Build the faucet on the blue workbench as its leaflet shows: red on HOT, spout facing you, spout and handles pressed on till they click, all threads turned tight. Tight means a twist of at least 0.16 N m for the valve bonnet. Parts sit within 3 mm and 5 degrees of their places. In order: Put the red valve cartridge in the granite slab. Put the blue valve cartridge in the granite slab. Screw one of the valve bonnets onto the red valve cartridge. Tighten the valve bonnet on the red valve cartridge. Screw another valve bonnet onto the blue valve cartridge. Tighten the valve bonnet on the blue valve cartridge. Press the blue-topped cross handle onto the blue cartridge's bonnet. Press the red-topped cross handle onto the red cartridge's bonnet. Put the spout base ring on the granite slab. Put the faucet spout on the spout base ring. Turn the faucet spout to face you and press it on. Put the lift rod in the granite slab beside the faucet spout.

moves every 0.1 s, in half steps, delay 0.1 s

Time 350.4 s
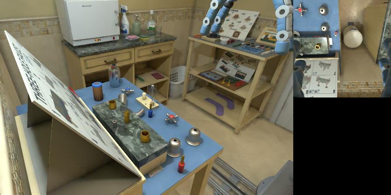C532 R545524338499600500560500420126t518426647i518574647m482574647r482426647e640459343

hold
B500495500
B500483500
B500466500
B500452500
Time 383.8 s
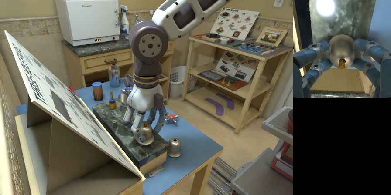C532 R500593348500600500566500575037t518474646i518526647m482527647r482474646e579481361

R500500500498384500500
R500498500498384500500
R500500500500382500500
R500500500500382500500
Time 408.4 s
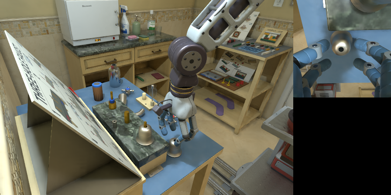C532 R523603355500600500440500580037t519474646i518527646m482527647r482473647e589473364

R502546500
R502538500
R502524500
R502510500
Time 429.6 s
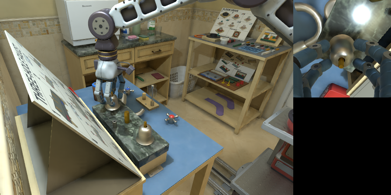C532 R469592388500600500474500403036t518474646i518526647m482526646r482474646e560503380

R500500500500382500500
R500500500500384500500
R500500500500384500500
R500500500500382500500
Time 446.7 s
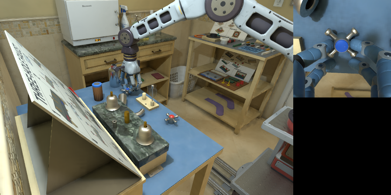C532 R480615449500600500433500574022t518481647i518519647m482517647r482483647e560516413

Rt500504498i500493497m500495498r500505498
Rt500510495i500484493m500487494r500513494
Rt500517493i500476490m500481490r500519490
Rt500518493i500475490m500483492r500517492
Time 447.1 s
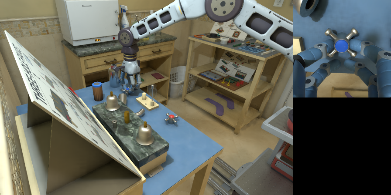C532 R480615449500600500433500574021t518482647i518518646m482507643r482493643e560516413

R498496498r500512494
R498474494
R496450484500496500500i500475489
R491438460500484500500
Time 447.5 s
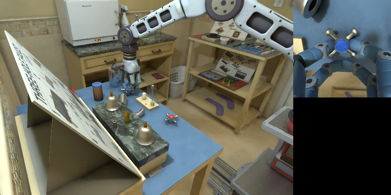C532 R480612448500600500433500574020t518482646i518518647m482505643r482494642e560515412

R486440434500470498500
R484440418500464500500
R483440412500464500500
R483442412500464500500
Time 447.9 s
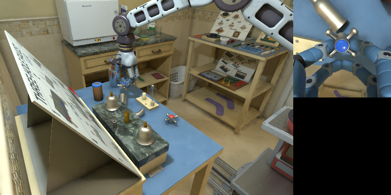C532 R478599434500600500419499559020t518482647i518518647m482505643r482494642e562508405

R483442412498464500500
R483442412498464500500
R481442413500464500500
R482444416500466500500
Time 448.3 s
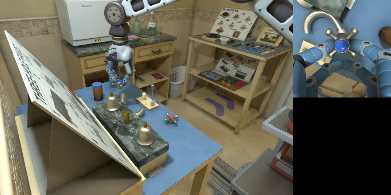C532 R474587416499600500407499536020t518482647i518518647m482505643r482494642e563501395

R484450424498468500500
R488460440498474500500
R491472456500482500500
R495484478500490500500
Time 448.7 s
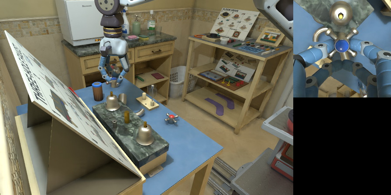C532 R471578401499600500401499516020t518482647i518518647m482505643r482494642e563498387

R498494492
hold
hold
R500502486
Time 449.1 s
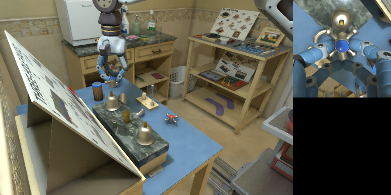C532 R471577399499600500401499513020t518482647i518518647m482505643r482494642e563498386

R497504472500502500500
R495504466
R497504474500502500500
R498504486
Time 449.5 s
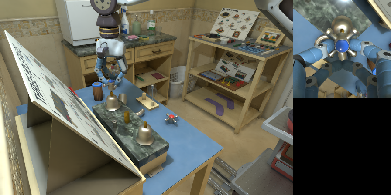C532 R470577394499600500401499514020t518482647i518518647m482505643r482494642e563498383

R500504496
R500506500
R500508500
R500514500
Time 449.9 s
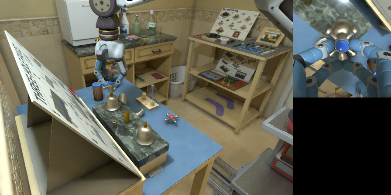C532 R470579393499600500401499514020t518482647i518518647m482505643r482494642e563498383

R500520500
R500514500
R500506500
hold
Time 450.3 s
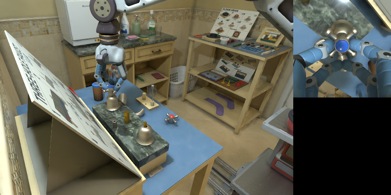C532 R470582393499600500401499514020t518482646i518518647m482505643r482494642e562499383

hold
Rt500526487i500463480m500477485r500523486
R500500500t500535479i500452467m500466474r500534474
Ri500452466m500465473r500535473
R500502500t500535479i500451466
R500508500
R500518500
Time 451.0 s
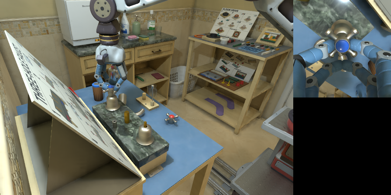C532 R470582393499600500401499514018t518483646i518518646m482504642r482495642e562499383

R500526500
R500536500
R500538500
hold
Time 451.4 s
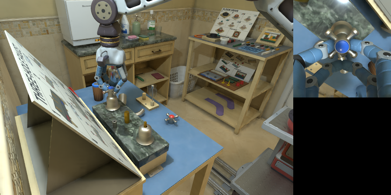C532 R470583393498600499401498514018t518483645i518517646m482504642r482495642e562499383

hold
R502534500
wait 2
R502522502
R502510502
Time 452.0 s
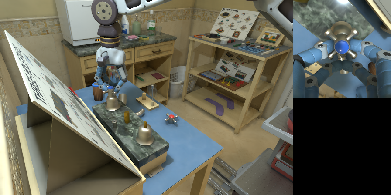C532 R470584393498600498401498514018t518483645i518517645m482504642r482495642e562499383

R502498500
R502490500
R500490500
hold
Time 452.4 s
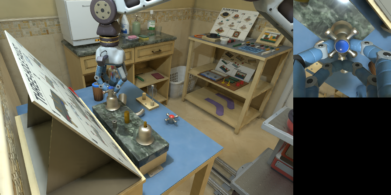C532 R470583393499600500401499514018t518483646i518517646m482504642r482495642e562499383

hold
Rt500528486i500461478m500472482r500528482
Rt500510496i500485495m500490495r500510495
Rt500499500i500500501m500499500r500501500
R502494502i500500499m500500499r500500499
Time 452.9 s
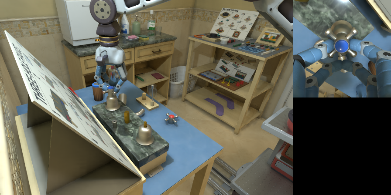C532 R470583393499600500401499514020t518482646i518518647m482505643r482494643e562499382

Ri500500499m500500499r500500499
Rt500500499m500500499r500500499
Rt500497500i500501500m500502500r500498500
Rt500493500i500505500m500510502r500490502
Rt500492500i500507499m500515503r500485503
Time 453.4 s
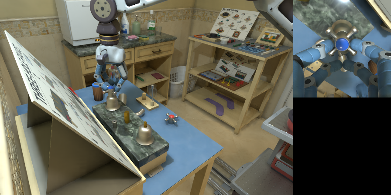C532 R470582393499600500401499514026t518479646i518521647m482508643r482492643e562499383

Rt500496500i500505499m500514503r500486503
Ri500502500m500510502r500490502
Rt500501500
R500496500r500497501
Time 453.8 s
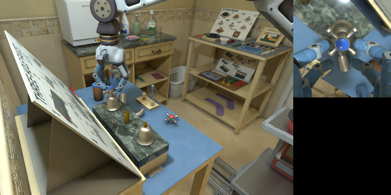C532 R470582393499600500401499514037t518473646i518527646m482524646r482476646e562499383

R500472500m500502500
R508448500
R542448501500502500500
R580466504500504500500
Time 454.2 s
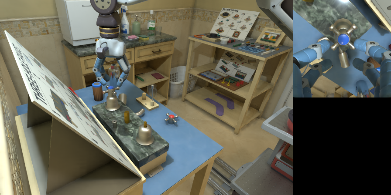C532 R471575393499600500401499514037t518474646i518526647m482526646r482474647e564497383

R606482507500506500500
R612496507500506498500
R614504507500504498500
R612514507500504498500
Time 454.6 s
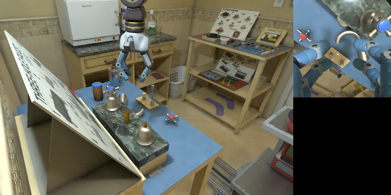C532 R493572395499600500402499518037t518474646i518526647m482526646r482474647e579480382

R602538505500506498500
R586566506500506498500
R570586504500506498500
R560594504
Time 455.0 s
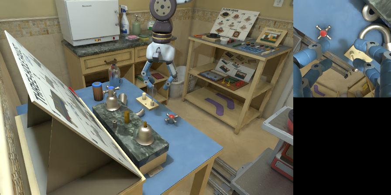C532 R513582396500600500402500522037t518474646i518526647m482526646r482474647e592471382

R554596502500504500500
R550588503500504500500
R540572501500504500500
R528554501
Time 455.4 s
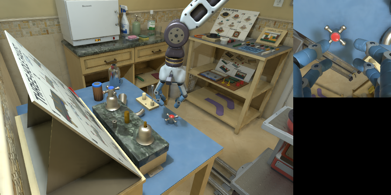C532 R524601397500600500403500525037t518474646i518526647m482526646r482474647e591472384

R516528502500502500500
hold
hold
hold
R500518500
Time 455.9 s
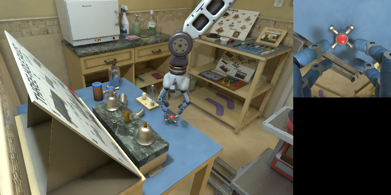C532 R526606397500600500403500526037t518474646i518526647m482526646r482474647e589474385

R500536500
R502544502
R502536502
R500522500
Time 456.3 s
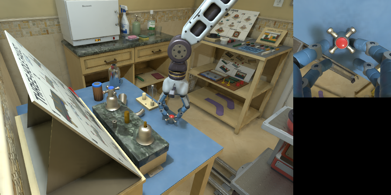C532 R526612397500600500403500526037t518474646i518526647m482526646r482474647e585476385

R500508500
R500500500
hold
Ri500498500m500499500r500502500
Rt500504500i500495500m500496500r500505500
Rt500508500i500492500m500492500r500508500
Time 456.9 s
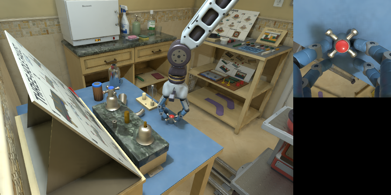C532 R527615397500600500403500526036t518474646i518526647m482526646r482475647e583478386

Rt500510500i500490500m500490500r500510500
Rt500510500i500493500m500490500r500505500
Rt500499500i500500499m500496500r500505500
Ri500500499m500496500r500504500
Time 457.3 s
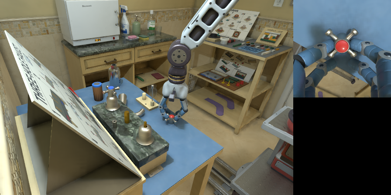C532 R527615397500600500403500526022t518482647i518520647m482516646r482484647e583478386

Rt500507497i500488496m500494497r500509497
Rt500515495i500479493m500485493r500516493
Rt500519493i500474489m500481490r500520489
R500496500m500486493r500514492
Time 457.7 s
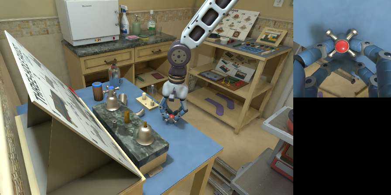C532 R527615397500600500403500526021t518482646i518518647m482508643r482493644e583478386

R496472494
R490444484t500517493r500512494
R473428459500496500500
R456430437500492500500
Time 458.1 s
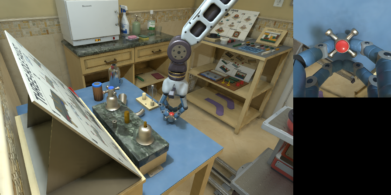C532 R526609396500600500403500526020t518483646i518518646m482506642r482495643e586475384

R446432422500492500500
R446430420500492500500
R446430420500492500500
R446432422500492500500
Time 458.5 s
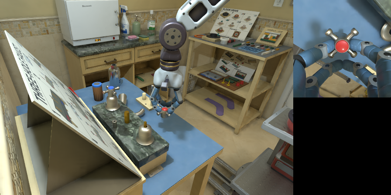C532 R516595381500600501402500520020t518483646i518518646m482506642r482495643e589473376

R448436423498492500500
R452440429498494500500
R462450443500494500500
R471464457500496500500
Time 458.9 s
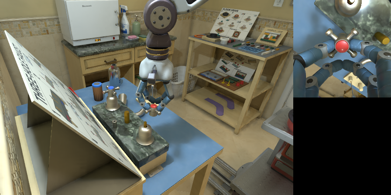C532 R506581365500600500401500515020t518483646i518518646m482506642r482495643e588473369

R485480478
R494494492
hold
hold
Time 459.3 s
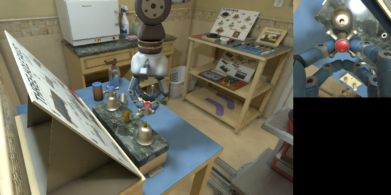C532 R502576359500600500401500513020t518483646i518518646m482506642r482495643e587474367

R498502486
R495504470
R495506464
R495504472
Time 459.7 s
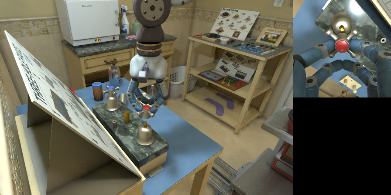C532 R501577355500600500401500513020t518483646i518518646m482506642r482495643e586475366

R498504484
R500504494
R500506500
R500508500
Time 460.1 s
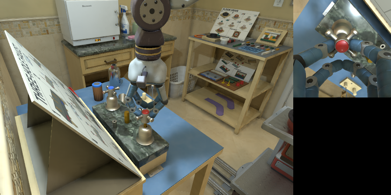C532 R501578352500600500401500513020t518483646i518518646m482506642r482495643e585475364

R500514500
R500520500
R500516500
hold
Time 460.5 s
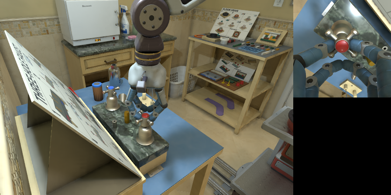C532 R501582352500600500401500513020t518483646i518518646m482506642r482495643e584476364

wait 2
Rt500521491i500470486m500483491r500516491
Rt500531483i500457473m500470480r500529479
R500500500t500535479i500452466m500466474r500534473
Rt500535479i500451466m500466474r500535473
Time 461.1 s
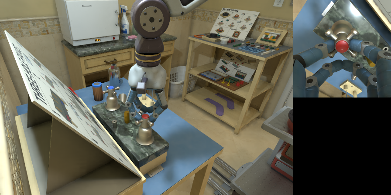C532 R501582352500600500401500513019t518483646i518518646m482505642r482495642e584476364

R500504500
R500514500
R500524500
R500530502
